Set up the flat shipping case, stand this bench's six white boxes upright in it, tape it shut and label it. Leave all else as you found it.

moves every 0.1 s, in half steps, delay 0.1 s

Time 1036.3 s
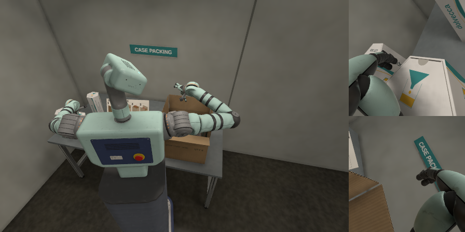C540 R511656498498591542448463577081t513469589i518610590m504611591e575642412 L300718510499600500572501431081t512531589i518390590m503389590e333660422

Lt500498503i500503503m500503503
Lt500496504i500505504m500505504
Lt500496504i500505504m500505504
Lt500496503i500506504m500505504
Li500505504m500505504
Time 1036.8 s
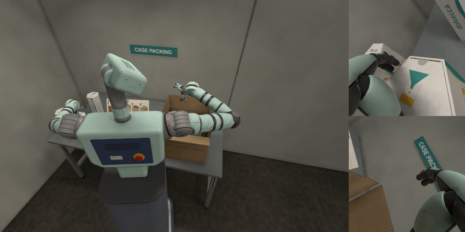C540 R511657498498591542448463577081t513469589i518610590m504611591e575642412 L300718510499600500572501431081t512528593i518395593m503394594e333660422

Li500505503m500505503
Lt500498501i500504503m500505503
Lt500497501i500505503m500505503
Lt500497502m500504503
Li500504503m500504503
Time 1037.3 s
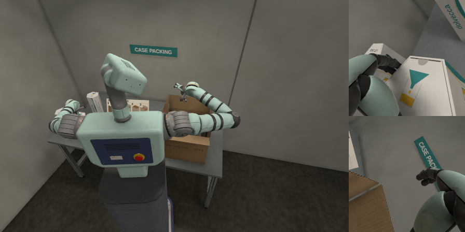C540 R511656498498591542448463577081t513469589i518610590m504611591e575642412 L300718510499600500572501431081t512524595i518402599m503401599e333660422

Lt500503498i500500501m500504503
Li500499499m500505503
Lm500505503
Lt500495503i500507503m500502500
Lt501484508i500514505m500506500
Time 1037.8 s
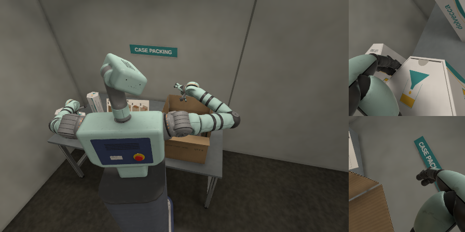C540 R511656498498591542448463577081t513469589i518610590m504611591e575642412 L300718510499600500572501431081t512527593i518402599m503406603e333660422

Lt501474511i499521507m500510501
Lt501474509i499521505m500512501
Lt501473508i499522505m500514502
Lt501472507i500522505
hold
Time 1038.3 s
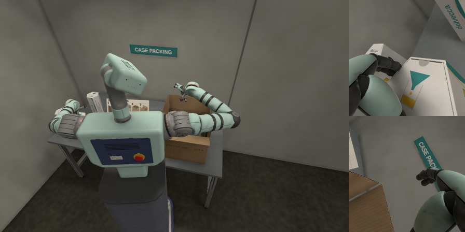C540 R511656498498591542448463577081t513469589i518610590m504611591e575642412 L300717510499600500572501431081t513520598i517408602m503408603e333660422

Lt500473507
hold
Lt499475506m501514502
L500494498
L500474498
L500446498
L502414498
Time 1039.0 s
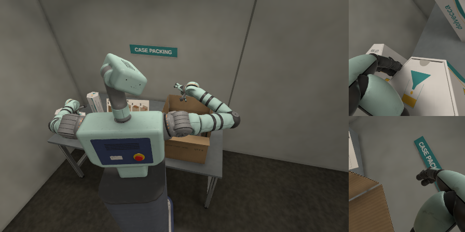C540 R511657498498591542448463577081t513469589i518610590m504611591e575642412 L300714510500600500572500431081t513519599i518407602m504408603e331658420

L503392495t498476506e474462491
L503384495e475456497
L504384497e480454502
L504386497t499477506m500515502
L502384500
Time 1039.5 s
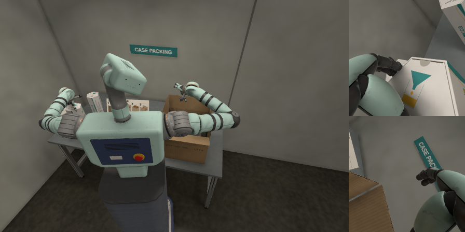C540 R511656498498591542448463577081t513469589i518610590m504611591e575642412 L300687509499600501572501431081t513519599i519407602m504408604e324647419

L502386500
L504386497
L505388495
L511392494500502500500
L521398492500506500500
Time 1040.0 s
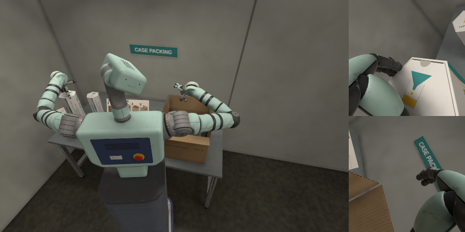C540 R510656498498591542448463577081t513469589i518610590m504611591e575642412 L300658509499600500572501431081t513520599i518408602m504408604e323635422

L533408492500510500500t499478506
L545418490500514500500
L555426488500518500500
L566434486500524500500
L576442482500528500500
